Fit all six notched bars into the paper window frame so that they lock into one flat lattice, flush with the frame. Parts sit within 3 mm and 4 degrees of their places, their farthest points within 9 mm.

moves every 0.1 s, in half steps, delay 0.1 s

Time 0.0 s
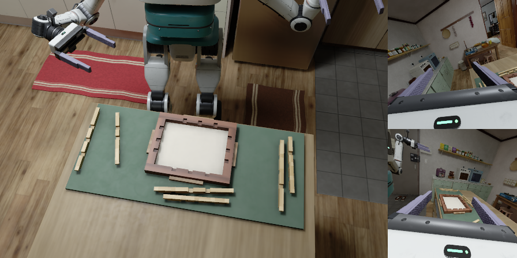C560 R420720455588507453453495412128e382752549 L614666445501507400404529501128e607735524

hold
B505500495
B518500484
B534499470
L497504490 B546498460
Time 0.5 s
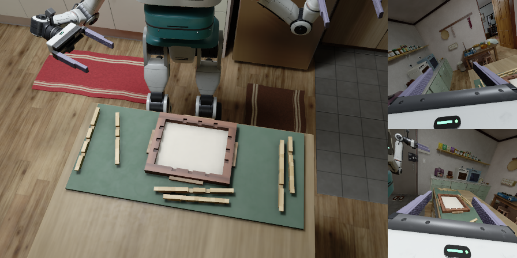C560 R414720450585507447447494415128e382752547 L607666428494507400405529507128e605735511

R497502497 L496502492 B551498456
B547498458
B536499467
B520500482
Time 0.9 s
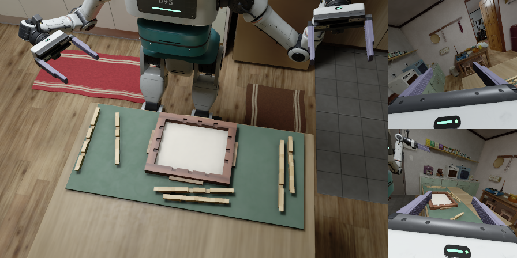C560 R402720440579507439439495421128e381752540 L591666397484507402406529518128e598735477

R503498503 L504498508
L506498508
hold
hold
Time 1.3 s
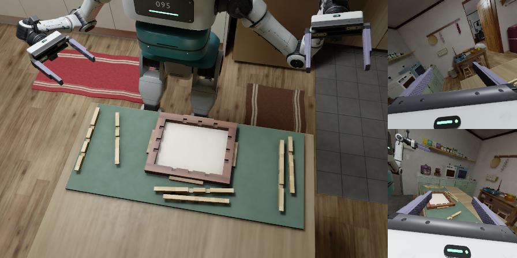C560 R402720440578507438438495422128e381752539 L591666396483507402406529518128e598735475

hold
hold
R499504496506504502460 L499508491502502501460
R500508487511506504460 L496520480504506499460
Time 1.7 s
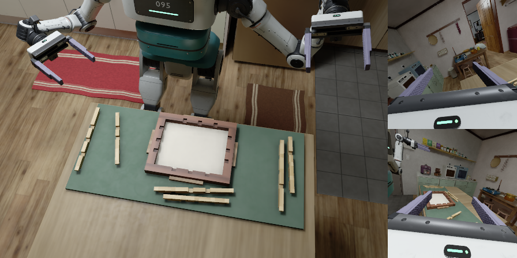C560 R402720439577510437437496423128e380751540 L590667394482508402406529520127e598735475

R502516482516510508460 L494534466507510498460
R501524477520514509500 L489544456509512499460
R501532473527520509460 L482554447511516499460
R500538468530524510460 L472562440511518498460
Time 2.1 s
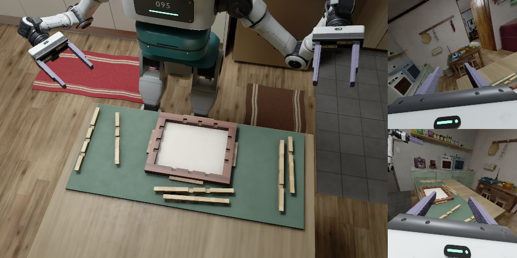C560 R402725434570523432430504429084e376748541 L588675386473514405409528530056e597736475

R501544466530524512460 L464566439511520498479
R500546468528526512473 L457566441510522497500
R500546470528526512500 L448562442510524495500
R500548470528528510500 L442562442509524492500
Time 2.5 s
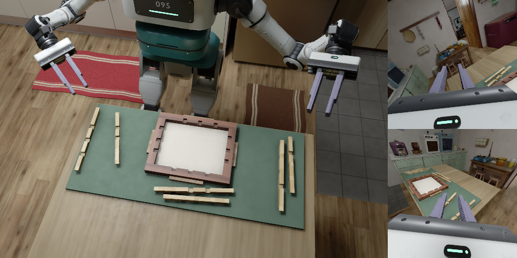C560 R402736426551547428415511448036e369742542 L577691371457524413417528549035e596736474

R498550470528528510500 L434560446507526492500
R498552470526530511500 L426560450507526492500
R498552470526530511500e475492449 L421556454507526492500
R497554472524532510500 L415554458505528491500e493488459
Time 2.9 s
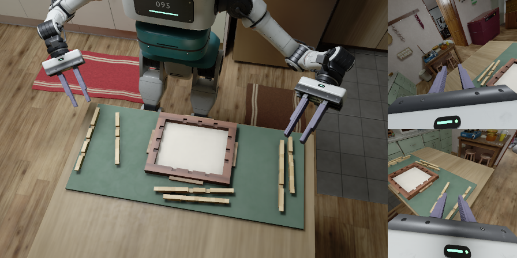C560 R402746421533562429406513467036e362737534 L562703361444530423429529564035e597733468

R495554471521532512500 L409552463504530489500e488490454
R494554473521532512500 L405552468504530489500e483490450
R494556473521534512500 L402548471502530488500
R496552473519532513500 L398546476500532487500
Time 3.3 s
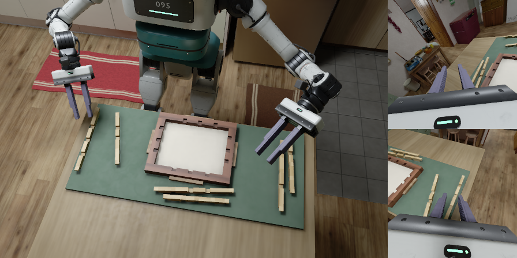C560 R401760414508577436400507497036e363742518 L539716353429539441451533580035e593731457

R499536477515528511500 L398544482499532485500
R499520483512524508500 L396544488499532485500
R499518489509516505500 L396542494499532485500e448500442
R498520493505508504500 L397542499497534484500e443500443
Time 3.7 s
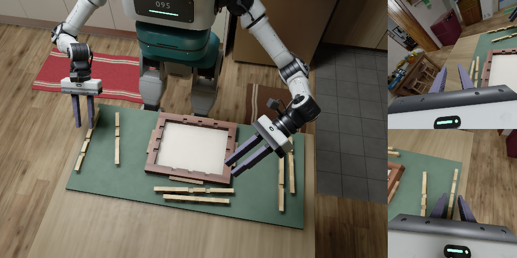C560 R401765410494582443401501511036e370746505 L519725351423546457473537589035e584730445

R499516497 L399540504496534482500e444494447
R500512500 L404538508496534482500e445490452
R500506500500500500500 L408538511494534481500e443490455
L411540514494534481500
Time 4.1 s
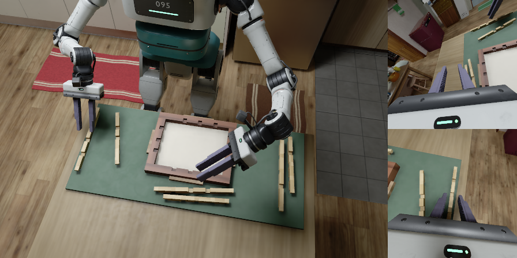C560 R401768410492582443401500513036e370747505 L498734352421556476502543590035e571728434

L416540516494532481500
L424538519493532478500
L429538522491534478500
L435538522491534478500
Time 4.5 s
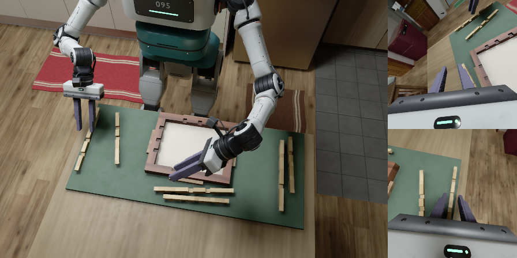C560 R401767410492582443401500513036e370747505 L480742357426567492532545583035e559725426

L444538523491532478500
L451536521489532477500
L457532521489534475500
L466526518490532473500
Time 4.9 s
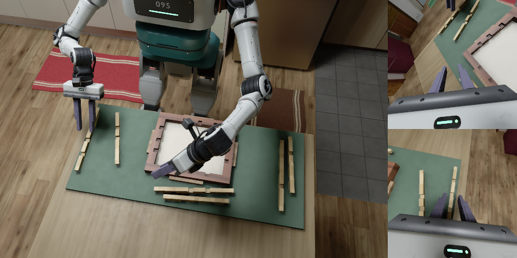C560 R401767410492582443401500513036e370747505 L468751362441581505563542566035e547719421

L474516514488532473500
L483508513487532475500
L490504509488530473500
L498504506488528473500
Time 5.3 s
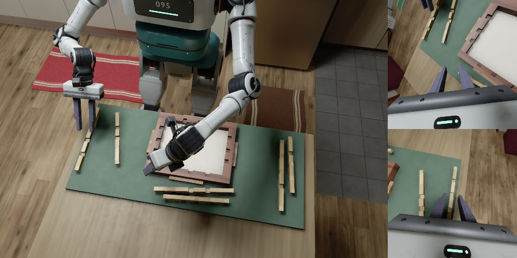C560 R401767410492582443401500513036e370747505 L465753364458590509581533548035e537711417

L504502499487528470500
L513504494487528470500
L521508488487528470500
L527514484487526470500
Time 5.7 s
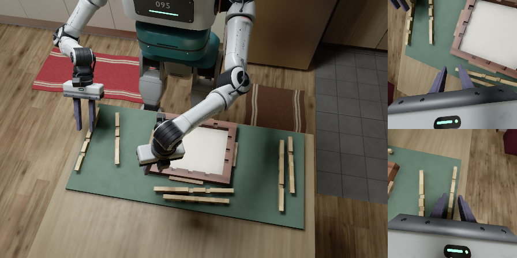C560 R401767410492582443401500513036e370747505 L468755363484599505596515523035e528703416

L527520484490520473500
L524526485491516478500
L519528487492510485500
L511526491497506490500
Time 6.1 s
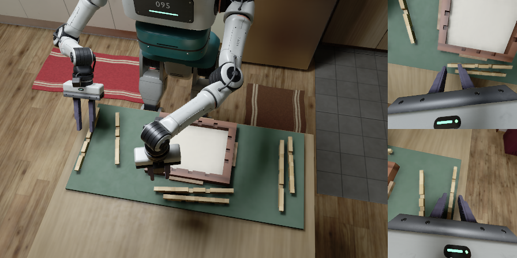C560 R401767410493582443401500513036e370747505 L473759360498600500599502513035e523701416

L504516495
hold
L500500500
hold
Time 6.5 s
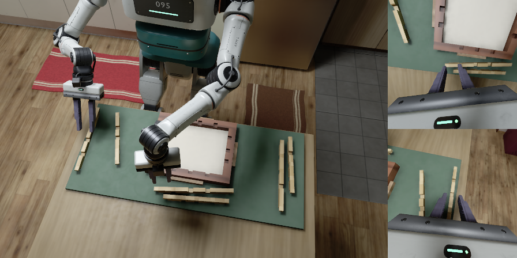C560 R401767410493582443401500513036e370747505 L473761359500600500599500512035e522701416

hold
R500522500
R502544501
R501548503
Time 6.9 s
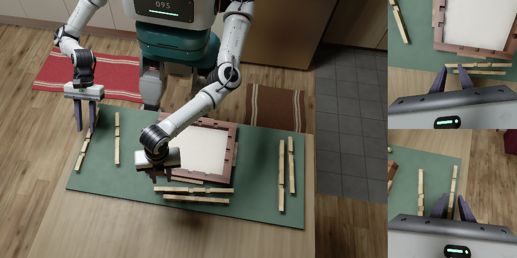C560 R401773410493582443401500513036e371748507 L473761359500600500599500512035e522701416

R502538501500500500464
R500524500
R500510500
hold
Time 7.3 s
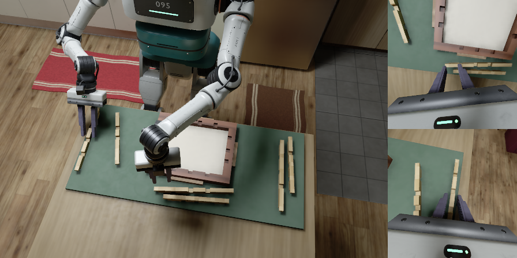C560 R401778410492582443401500513013e371749510 L473761359500600500599500512035e522701416

hold
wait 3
R500488500
R500472500
R498452499
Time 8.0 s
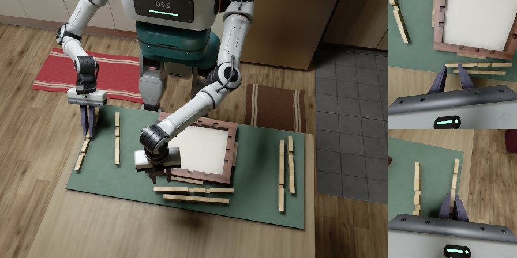C560 R401775410493582443401500513012e371748508 L473761359500600500599500512035e522701416

R503442499
R517448499500494500500
R536460500500484500500
R559474499500474500500
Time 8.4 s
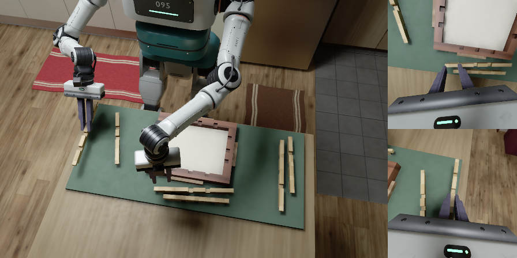C560 R405764410496582443400500507012e370746502 L473761359500600500599500512035e522701416

R578486499500466500500
R596494499500456500500
R609498501501450498500e524508468
R614500501501450498500
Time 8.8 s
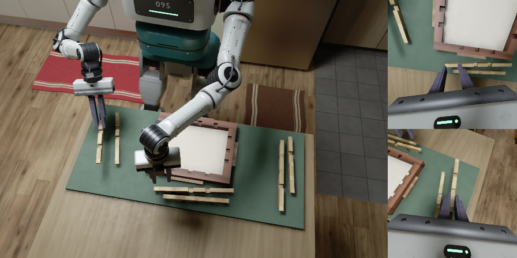C560 R422762410510582444402499481012e374747495 L473761359500600500599500512035e522701416

R614500501500450500500
R611500502500448500500
R611500504501448498500
R612498506499450497500
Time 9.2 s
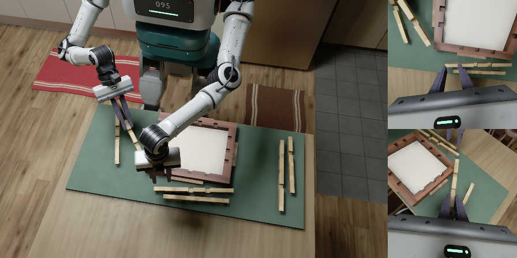C560 R447762410531583453416499445012e381747484 L473761359500600500599500512035e522701416

R612498506499450497500e548498453
R610500506501450498500e553496448
R610500506500450500500e554490447 L500500500
R609500508500450500500e557484445
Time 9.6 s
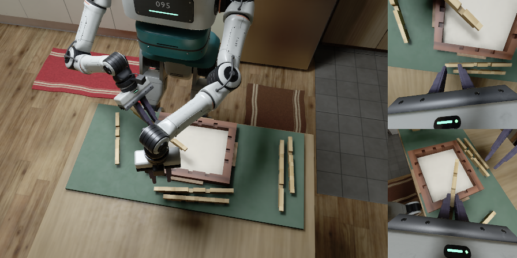C560 R471762411547582468443500418012e392745472 L473761359500600500599500512035e522701416

R605500508501450498500e560480448
R591504506499456497500e556484460
R573508504498466499500
R547516503498478499500
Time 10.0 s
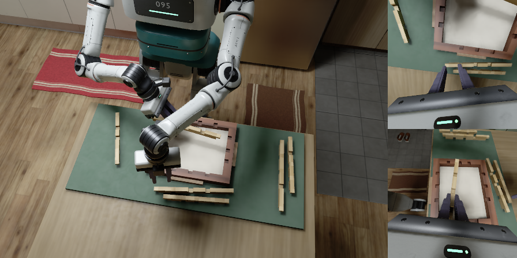C560 R492763412555582486475500403012e404741463 L473761359500600500599500512035e522701416

R527520501500488500500
R512526502501494498500
R504526501
R500518500
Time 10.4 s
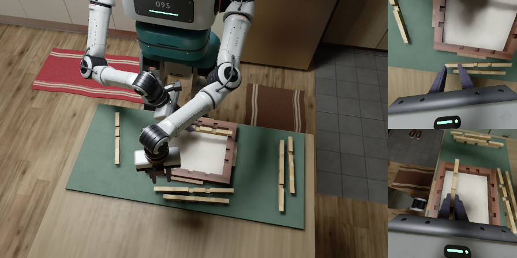C560 R498768413557582491484500401012e406742463 L473761359500600500599500512035e522701416

R498508499
hold
hold
hold
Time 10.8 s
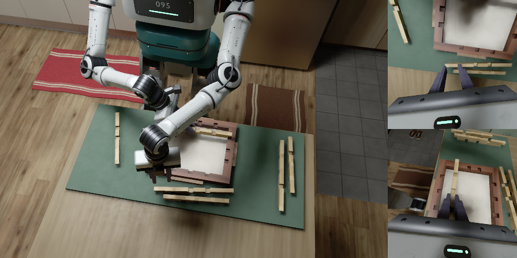C560 R498770413557582491483500401012e406743463 L473761359500600500599500512035e522701416

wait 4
R501504498499500502500
R501512498
R502518501
R502524501
R500528500
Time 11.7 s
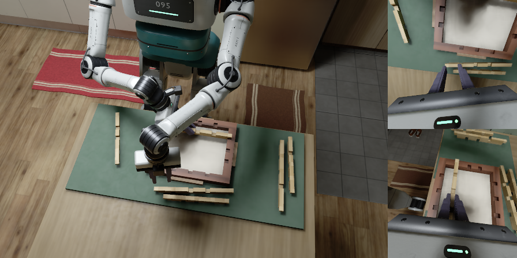C560 R498773413556582490483500401012e406743464 L473761359500600500599500512035e522701416

R500526500
R497520501
hold
R498514499
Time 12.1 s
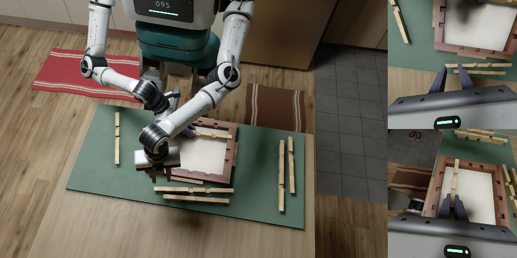C560 R498776413557582490483500401012e406744466 L473761359500600500599500512035e522701416

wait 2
R500510500
R500514500
R500516500
R500514500
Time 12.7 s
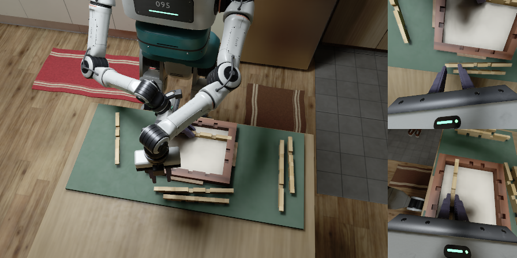C560 R498776413556582490483500401012e406744465 L473761360500600500599500512035e522701416

R500510500
R500504500502500501519
R500502500
hold
hold
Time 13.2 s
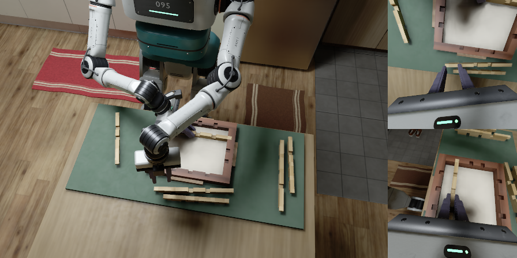C560 R498777413556582491483500401031e406744465 L473761359500600500599500512035e522701416

hold
hold
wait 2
R500486500
R500472500
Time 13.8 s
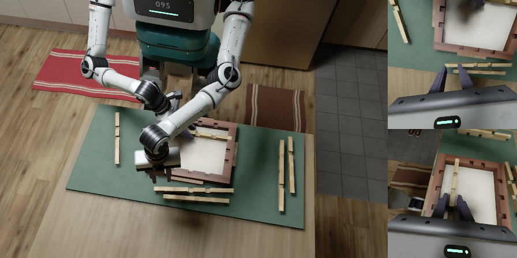C560 R498776413556582491483500401031e406744465 L473761359500600500599500512035e522701416

R500456500e506490489
R496448499500500500508
R485460501497502501500
R469476504496504505500
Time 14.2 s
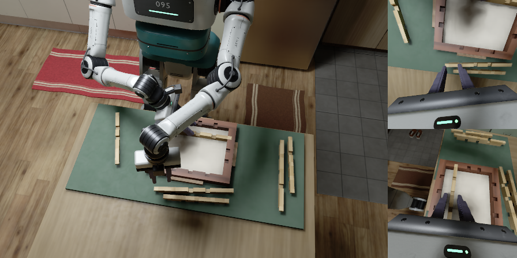C560 R497766413556582490483499401031e406741462 L473761359500600500599500512035e522701416

R447480505494504506500
R429476505491506508500 L497502501
R413472508490508509500 L489510509
R402468509490508511500e438490521 L478518520
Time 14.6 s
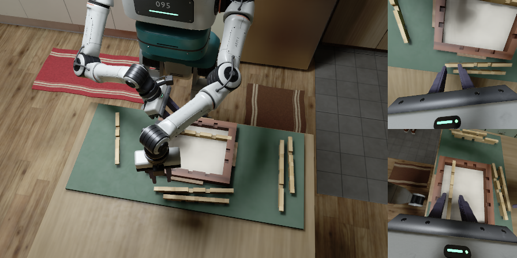C560 R485761414551584483479493402039e395740465 L473762360500600500599500512035e522702416

R397470510490508511500e437490525 L466516533e492526506
R397472511490508511500e433486528 L454508543
R397474511489510513500e434482533 L442502552
R397476510489510513500e435480537 L436500558
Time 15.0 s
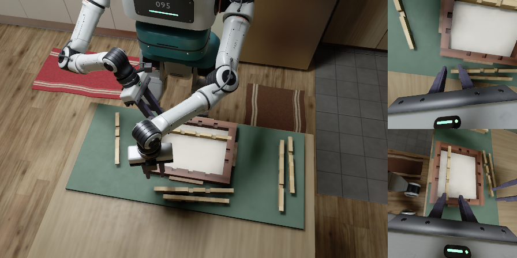C560 R462755416542586473474483405039e380737472 L464764368500600500599500512035e519707418

R397480510490508511500e435480543 L430502563
R397484510490508511500 L430502563
R397486510489510513500 L433500562
R397486510489510513500 L433498562500500500500
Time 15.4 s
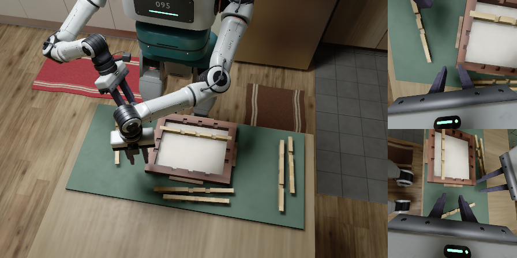C560 R437750419531587461468471410039e366732483 L448765383500600500599500512035e512709421

R397488511490510511500 L432500564
R399492510490508511500 L433502562
R413496508490508511500 L442504552
R430498508493506508500e471476562 L454506541
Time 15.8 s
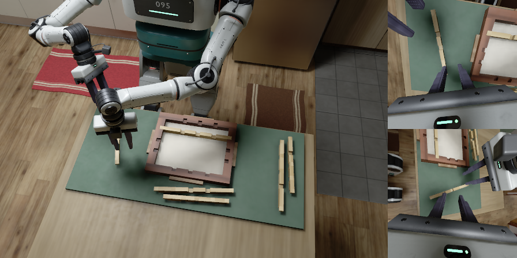C560 R418748421522586453466462414039e354725500 L435765395500600500599500512035e502709425

R452498505496504505500 L469512528e478494509
R472500501497502503500 L482518517
R487502500 L492514506
R496500499499502502500 L497510501
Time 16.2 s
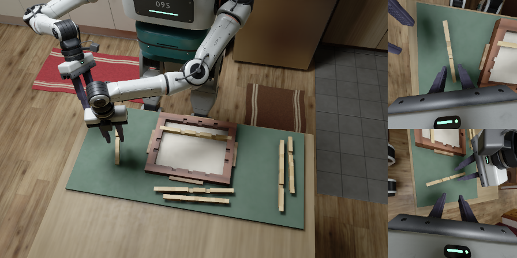C560 R408748422518585450465458416039e351722507 L429768400500600500599500512035e499708427

R500500500 L500506500
hold
hold
hold
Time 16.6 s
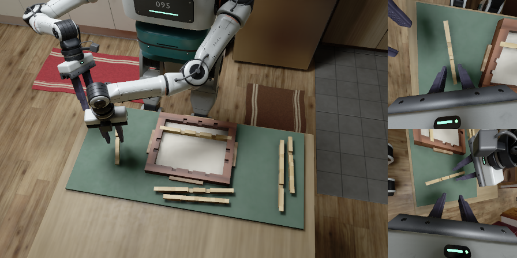C560 R408748422517585450465457417039e351722506 L429768400500600500599500512035e499709427

L500522500
L500542500
L500546500
L500536500500500500464
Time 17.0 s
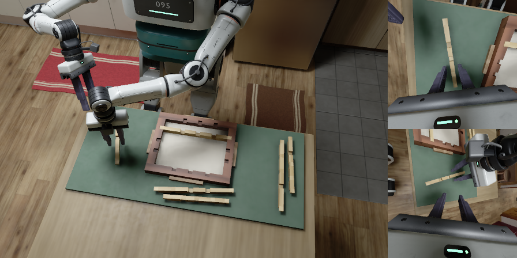C560 R408748422517585450465457417039e351722506 L429775400500600500599500512035e499712428

L500522500
L500510500
hold
hold
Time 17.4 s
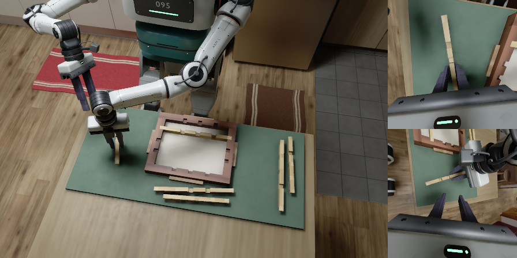C560 R408748422517585450465457417039e351722506 L429779400500600500599500512013e499713429

hold
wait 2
L501488498
L501472498
L500452500
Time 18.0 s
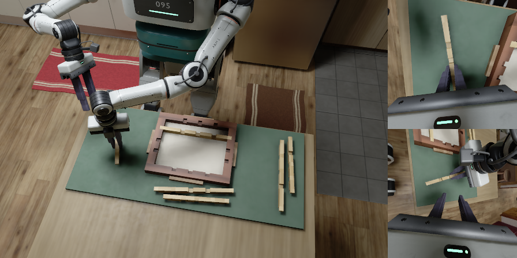C560 R408748422517585450465457417039e351722506 L429777400500600500599500512013e499712428

L502442501
L513448500501488498500
L527460501501474498500
L546474503500458500500e551504475
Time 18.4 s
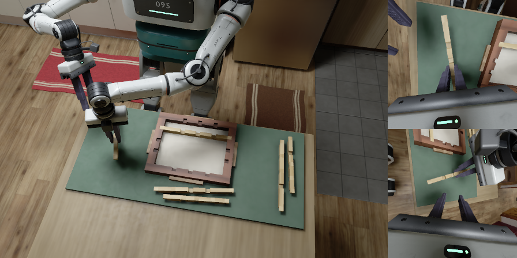C560 R408748422517585450465457417039e351722506 L432765400500600500598500521013e502708425

L563486502500442500500e568512473
L577496503502428501500e585502468
L585500504503420499500e595490469
L590500503503416499500e595488475
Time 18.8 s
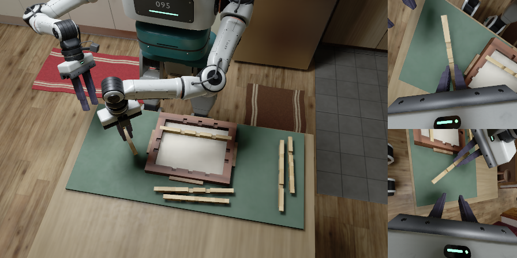C560 R408748422517585450465457417039e351722506 L445763401500600499580501560013e520708418

L589500505503416499500e592496485
L591500506501416498500e592494491
L592502504501416498500e589500499
L590500503502414501500e585506506
